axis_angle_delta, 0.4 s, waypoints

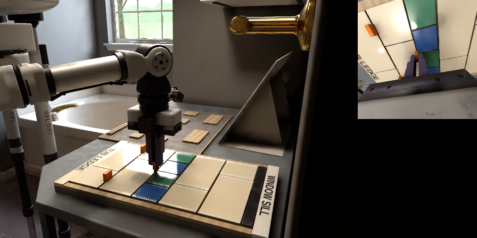R 686 103 57, 0 0 -100, 97 23 0, 8. Base. Camera 1070 -339 339, -56 77 -30, 81 58 0

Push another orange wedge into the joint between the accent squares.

position: 0.0 0.1 0.2; rotation: -0.24 -0.56 -0.79 0.7; gripper: 0.0
base: 0.0 0.0 0.0
